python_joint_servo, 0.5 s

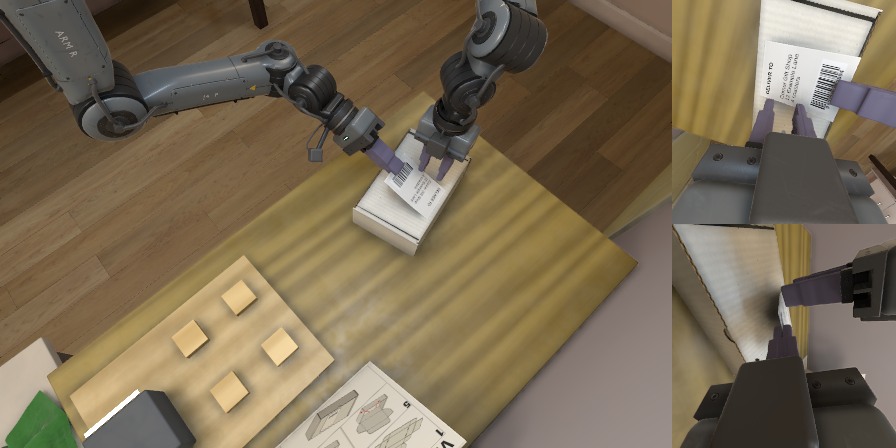R joints -10 9 -62 91 60 -20 -80, 370 -32 123, 87 -1 -50, 50 -1 87, 0. L joints 56 13 -89 74 -66 -25 51, 434 8 119, -1 -13 -99, -100 2 0, 28. Torso joints 786. Base. Camera 525 -438 814, -25 33 -91, 84 53 -4
right.servo_j([-0.177, 0.164, -1.085, 1.581, 1.045, -0.349, -1.399])
right.gripper.move(0.000)
left.servo_j([0.981, 0.232, -1.550, 1.287, -1.160, -0.431, 0.898])
left.gripper.move(0.028)
torso.move(0.786)
base.move(0.000, 0.000, 0.000)

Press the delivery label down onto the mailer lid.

right.servo_j([-0.187, 0.146, -1.086, 1.483, 1.024, -0.291, -1.329])
left.servo_j([0.980, -0.005, -1.607, 1.007, -1.202, -0.468, 0.914])
